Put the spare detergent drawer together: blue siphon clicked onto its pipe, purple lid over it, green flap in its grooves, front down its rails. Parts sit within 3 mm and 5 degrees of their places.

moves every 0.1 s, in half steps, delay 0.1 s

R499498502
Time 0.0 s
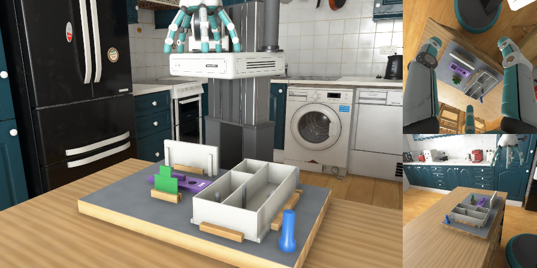C514 R500497458500600500565500424158t500410647i585472647m553573647r447573647l415472647e506385548

B499504500
B497513500
B495525500
B493535500
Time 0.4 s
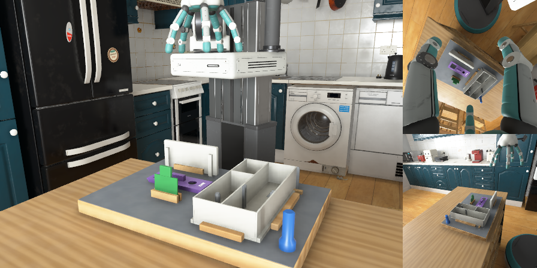C514 R502496457500600500565500424158t500410647i585472647m553573647r447573647l415472647e508385546

B492541500
R504500499 B492540500
B493534500
B495525500
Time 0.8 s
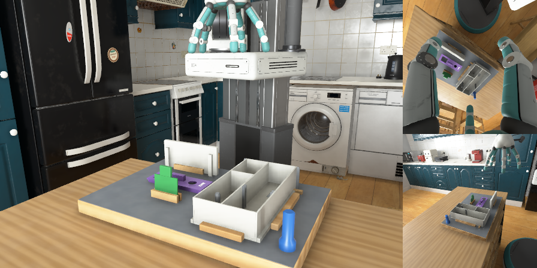C514 R517497445500600500565500424158t500410647i585472647m553573647r447573647l415472647e521385536

B498512500
hold
hold
hold
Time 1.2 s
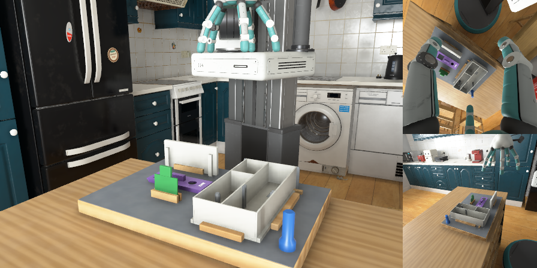C514 R520496442500600500565500424158t500410647i585472647m553573647r447573647l415472647e526385532

hold
hold
hold
hold
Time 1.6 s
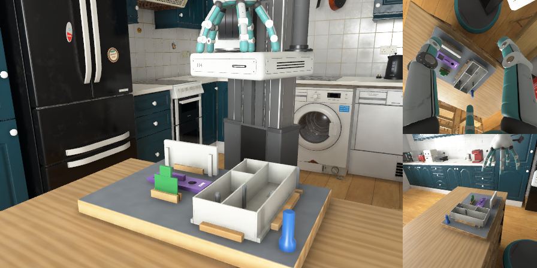C514 R520497442500600500565500424158t500410647i585472647m553573647r447573647l415472647e526385532

hold
hold
R502510481500498500500t500501500i499500500l501500500
R506520457500494500500t500504500i496501500m498497500r502497500l504501500
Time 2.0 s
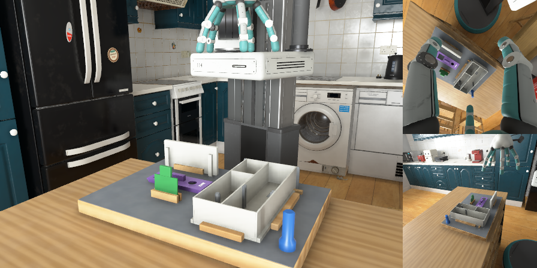C514 R520497442500600500565500424158t500410647i585472647m553573647r447573647l415472647e526385532

R509532434500490500500t500507500i493502500m496494500r504494500l507502500
R509540418500488500500t500509500i491503500m494492500r506492500l509503500
R510548407500488500500t500510500i491503500m494492500r506492500l509503500
R512548403498488500500t500508500i491503500m494492500r506492500l509503500
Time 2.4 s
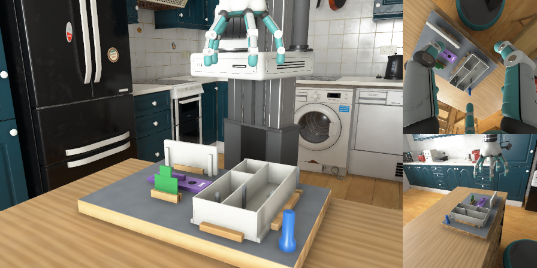C514 R522504426500600501570501429145t500419647i576475647m547565647r453565647l424475647e526387515

R513548402498488499500t500506500i490503500m494492500r506492500l510503500
R514548404498486499500t500505500i490504500m494491500r506491500l510504500
R513548402498486500500t500506500i490504500m494491500r506491500l510504500
R513546402498486500500t500507500i490503500m494491500r506491500l510503500
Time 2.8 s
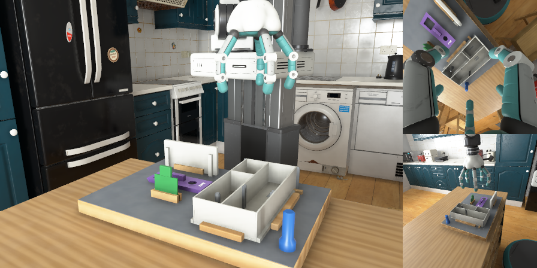C514 R525516404500600501577501436122t500428647i564479647m540555647r460555647l436479647e526396492

R512546405498488499500t500508500i489503500m493491500r507491500l511503500
R512546405498488499500t500508500i489503500m493491500r507491500l511503500
R513548408498488500500t500508500i489504500m493491500r507491500l511504500
R514548412498488500500t500508500i489504500m493491500r507491500l511504500
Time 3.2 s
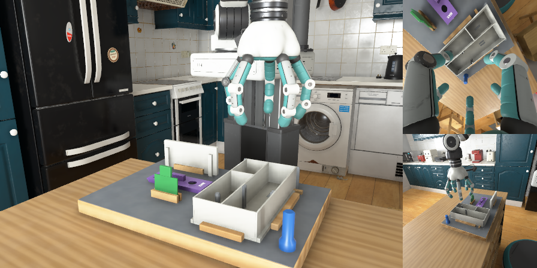C514 R527525385500600501582500443101t500437647i553483647m533545647r467545647l447483647e527410473

R511548417498488500500t500508500i489504500m493491500r507491500l511504500
R510550423496490499500t500509500i489504500m493491500r507491500l511504500
R509554434496492499500t500510500i489503500m493490500r507490500l511503500
R507554445498492500500t500511500i489503500m493490500r507490500l511503500
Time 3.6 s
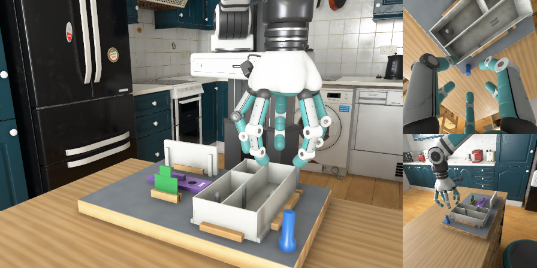C514 R530538365500600501587500451072t500449647i538488647m524533647r476533647l462488647e528428458

R506548466t500511499i489503499m493490499r507490499l511503499
R504540483498498500500t500511499i494502499m496495499r504495499l506502499
R501522496t500511500i496502500m498496500r503496500l504502500
Rt500511500i498501500m499498500r501498500l502501500
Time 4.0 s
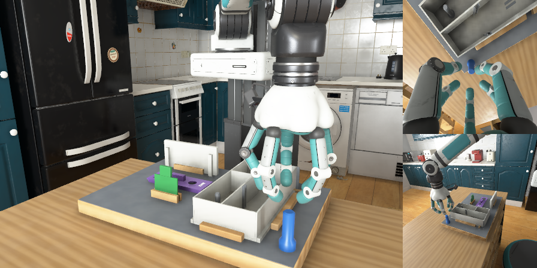C514 R531548358500600501589501454047t500463646i528491646m517523647r483523647l472491647e529443451

R499496504t500503498i492503497m495493497r505493497l508503497
Rt500515493i477508488m486480488r514480488l523508488
Rt500502501i501500501m501501501r499501501l499500501
Rt500504499i496501498m497497498r502497498l504501498
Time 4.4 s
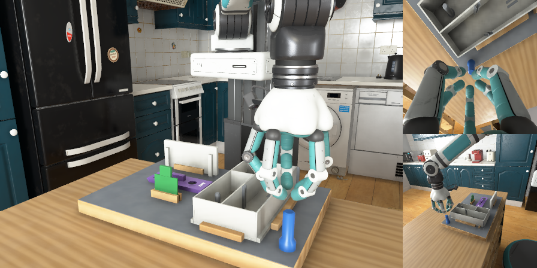C514 R531549358500600500589500454027t500473644i518494643m511515643r489515643l482494643e528444451

R501496504t500496503i512496505m507511505r492511505l488496505
R499494506i508497503m505507503r495507503l492497503
hold
Rt500499501
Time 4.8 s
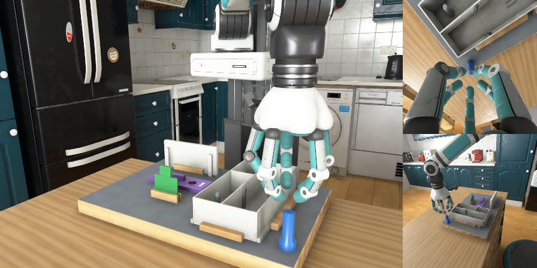C514 R531548358500600500589500454035t500474646i524492646m515520646r485520646l476492646e528443451

hold
hold
R503514503
R505528505
R505534505
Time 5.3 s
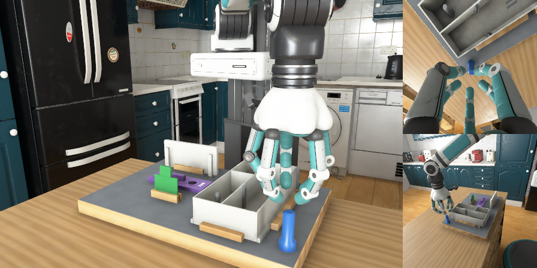C514 R531549358500600500589500454038t500473647i526492646m516522646r484522646l474492646e529444451

R505530503
R503528503500500498500
R500524502
R499512502
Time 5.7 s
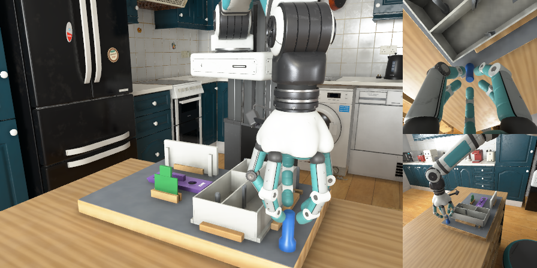C514 R532557358500600500589500454038t500473647i526492646m516522646r484522646l474492646e529448450

hold
hold
hold
R501498504
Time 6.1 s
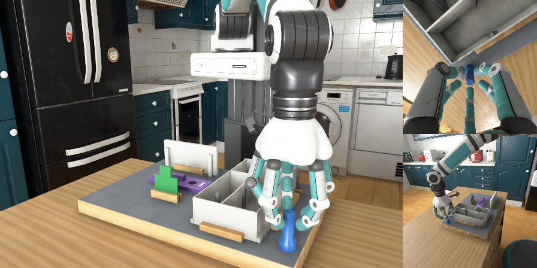C514 R532559358500600500589500454038t500473647i526492646m516522646r484522646l474492646e529449449

Rt500504500i497501500m498498500r502498500l503501500
Rt500507500i494502500m496495500r504495500l506502500
Rt500510500i491503500m494492500r506492500l509503500
Rt500510500i489503500m494491500r506491500l511503500
Rt500504500i493502500m496494500r504494500l507502500
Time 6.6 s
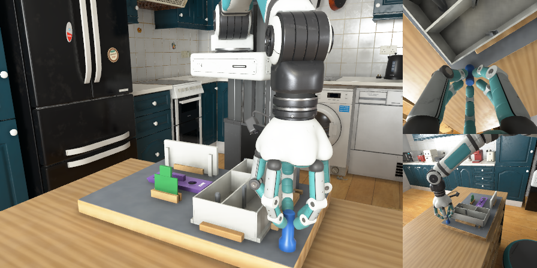C514 R532559358500600500589500454023t500481647i519494647m512516647r488516647l481494647e529449449

Rt500511494i485505491m491487491r509487491l515505491
Rt500524484i469510475m481473475r519474475l531510475
Rt500534472i459513457m474465457r526465457l541514457
R500484502t500536469i457514452m473464452r527464452l543514452
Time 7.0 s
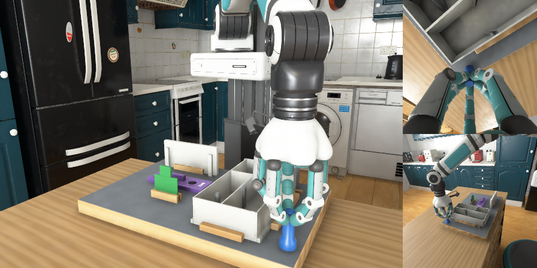C514 R532559358500600500589500454012t500487645i513496645m509511645r492511645l487496645e529449449

R500464502t500535468i457514452m473464451r527464451l543513452
R499444504r527463451
R498430507
R482438521500496500500l543512451
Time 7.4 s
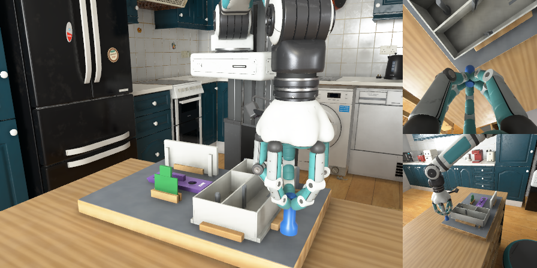C514 R532551358500600500589500454011t500488645i512496644m508511645r492511645l487497645e529445451

R457464543500492500500
R436486561500490500500
R432494566500488500500
R432496566500488502500
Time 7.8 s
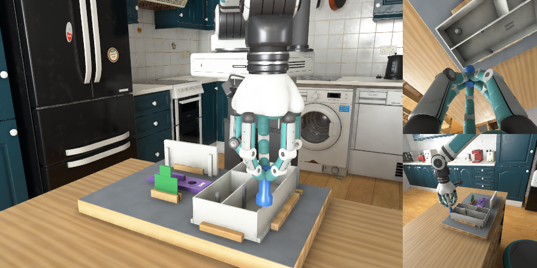C514 R522544367501600500591499459011t500488645i512496644m508511645r492511645l487496645e525432456

R433498563500488502500
R442498557500490500500
R455498546502492500500
R472498529
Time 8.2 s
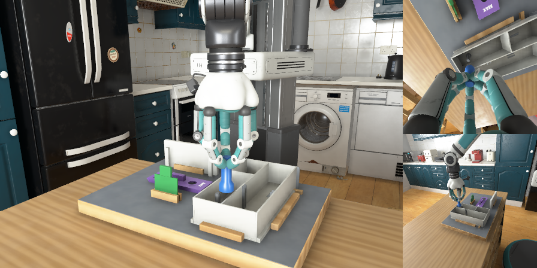C514 R508544380500600500594500467011t500488645i512496644m508511645r492511645l488496645e518423462

R489498513500498502500
Ri458513453m472464451r528464450l543512452
hold
hold
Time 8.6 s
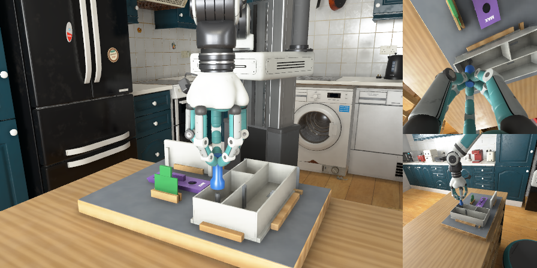C514 R506544382500600500595500468011t500488645i512496644m508511645r492511645l488496645e517421464

R499502504500500498500
R499510504497500497500
R499518504
R501524504
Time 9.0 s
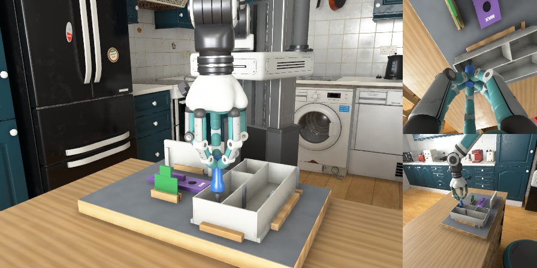C514 R506546382501600499595499468011t500488645i512496644m508511645r492511645l488496645e516421464

R501530504
R500534502
R500536502
R501536504
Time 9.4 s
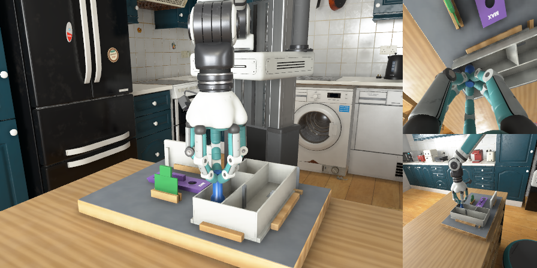C514 R506553382501600499595499468011t500488645i512496644m508511645r492511645l488496645e516424461

R501532504l544511452
R501528504
R499528504
R499538504i458513451m473463450r527463450l543513451
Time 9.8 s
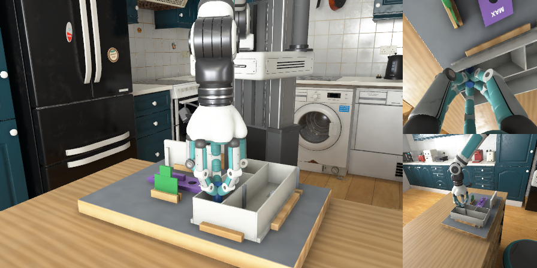C514 R506558382501600498595499468011t500488644i512496644m508511645r492511645l488496644e516428459

R501538504
R501536504
R501524504
R499510506
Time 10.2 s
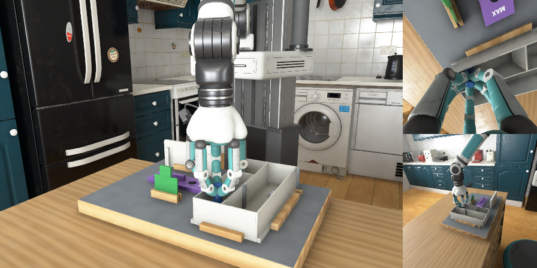C514 R506558382501600498595499468010t500488644i512496644m508511644r492511644l488497644e516429459

R499496506
R499486506
R499484504
hold
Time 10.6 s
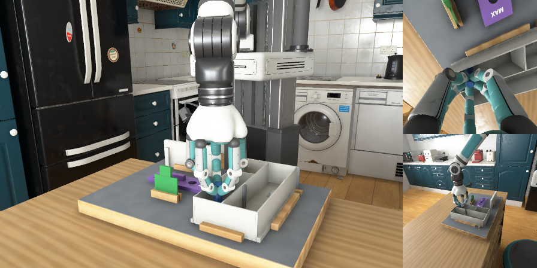C514 R506557382501600499595499468011t500488644i512496644m508511644r491511645l488497644e516428459

R501492504
hold
hold
R500502502
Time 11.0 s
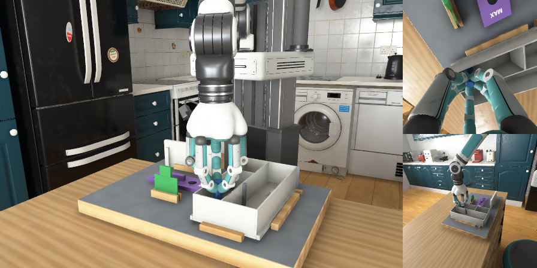C514 R506557382501600499595499468011t500488644i512496644m508511644r491511645l488497644e516427460

R499506502
R499504504
hold
hold
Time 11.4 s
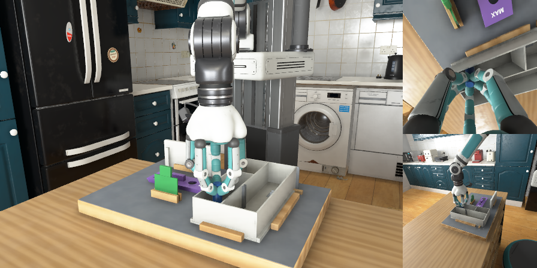C514 R506558382501600499595499468011t500488644i512496644m508511644r491511645l488497644e516428459

Rt500521484i469510471m480473470r521472470l532510470
Rt500491499i502499497m500501496r500500496l498499497
R500498502t500484498i510497500m506508500r494508500l490497500
Rt500484497i510498500m506509500r494509500l490498500
Rt500493500i511498499m505509499r494509499l489498499
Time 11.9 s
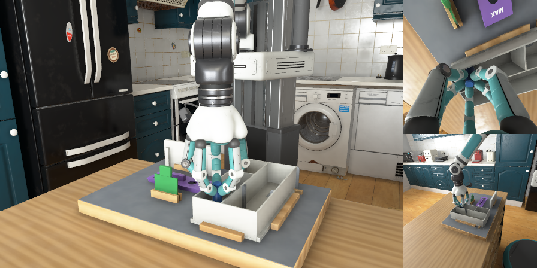C514 R506558382501600499595499468024t500476643i517494643m511514643r489514643l482495643e516428459

Rt500503503i506498501m503505501r497505501l494498501
Rt500506504i501499503m500501503r500501503l499499503
Rt500505503i498500503m499498503r502498503l502500503
Rt500505503i497501502l503500502
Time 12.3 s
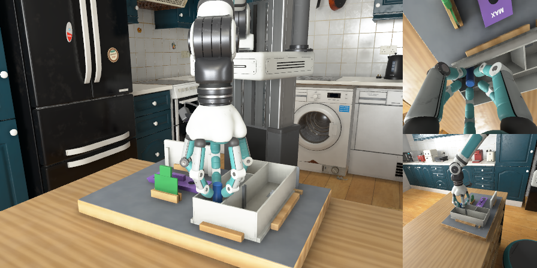C514 R505558382501600499595499468034t500476645i525492645m515521645r485521645l475493645e516428459

Rt500505503m499498501
Rt500504502l502500500
Rt500501500i499500500
Rt500491499r493510500l503501500
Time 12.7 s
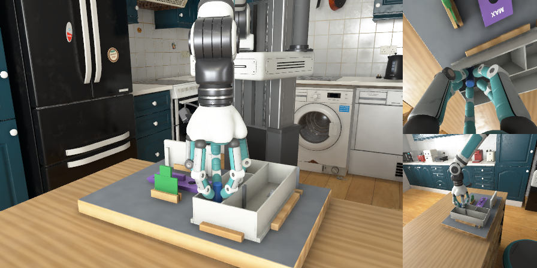C514 R506558382501600499595499468027t500482648i522493646m514519646r487518646l478493646e516428459

Rt500482499r492512501
Rt500479500r490514502
Rt500477500r488517503
Rt500472500r487518502
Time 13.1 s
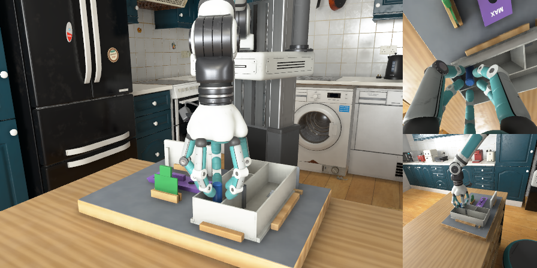C514 R506558382501600499595499468047t500465647i522493646m514518647r478530647l480493646e516428459

Rt500470498r489515500
Rt500481499r490514498
Rt500493500r494509498
Rt500501501r497504499
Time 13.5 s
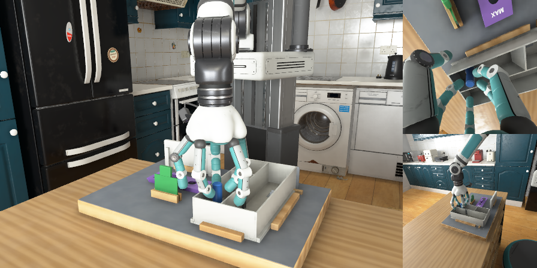C514 R506558382501600499595499468083t500435645i522493646m514518647r465549647l481494646e516428459

hold
hold
R499472506
R494450516
R478452544500496500500
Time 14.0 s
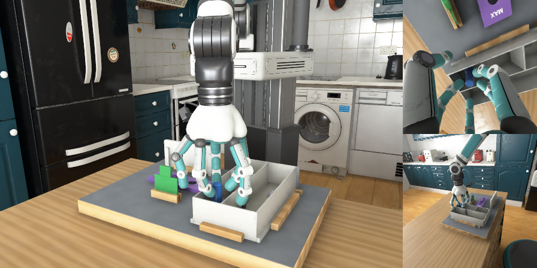C514 R506556383501600499595499468084t500436646i522493646m514518647r463551647l481494646e516426460

R462472575500494500500
R452486592500494500500
R450494599500492502500
R450500599502492501500
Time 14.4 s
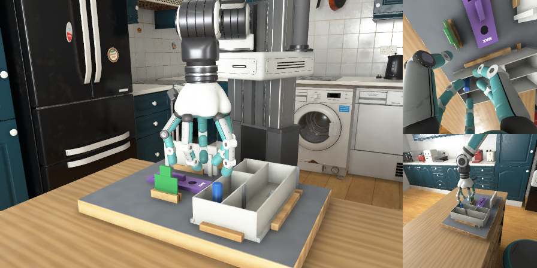C514 R499549396501600499596499471084t500436646i522493646m514518647r463551647l481494646e513415469

R451504594502494501500
R457516585502494501500
R464528572
R476538547500496500500
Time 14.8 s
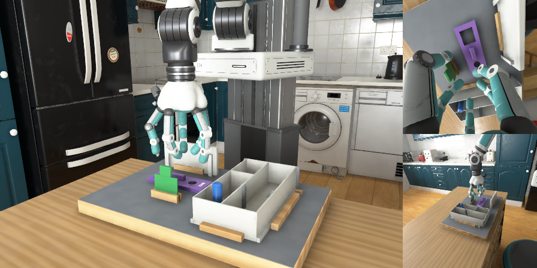C514 R488551416500600500597500477084t500436646i522493646m514518647r463551647l481494646e508409477

R489540523
R496524509
R499506504
hold
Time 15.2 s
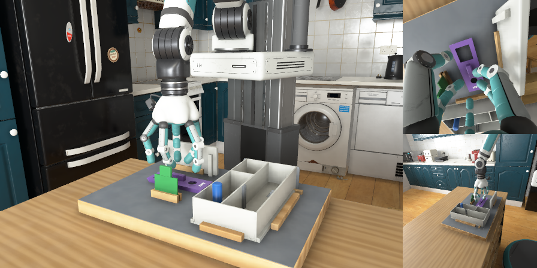C514 R485559422500600500598500478084t500436646i522493646m514518647r463551647l481494646e504411476

R501498504
R500500502
R501516504
R501532504
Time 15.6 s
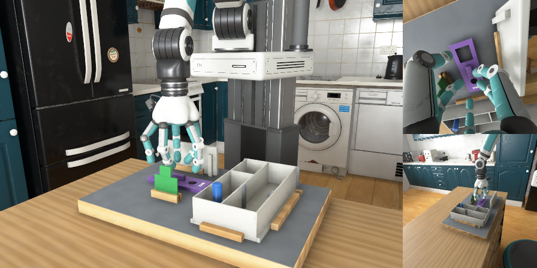C514 R485559422500600500598500478084t500436646i522493646m514518647r463551647l481494646e504411476

R500538502
R500532502
R501516504
R501504504
